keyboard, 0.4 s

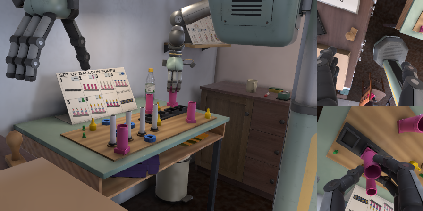R 81 265 1298, -1 100 -3, 2 -3 -100, 30, tips 0 -21 144, 23 14 145, 0 27 147, -23 14 145. L -185 75 519, 0 100 0, 47 0 88, 126, tips 0 76 145, 23 -74 147, 0 -74 147, -23 -74 147. Base. Camera 398, 1 26 96, 100 -5 0

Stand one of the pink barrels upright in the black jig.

R> f11 w2 x15
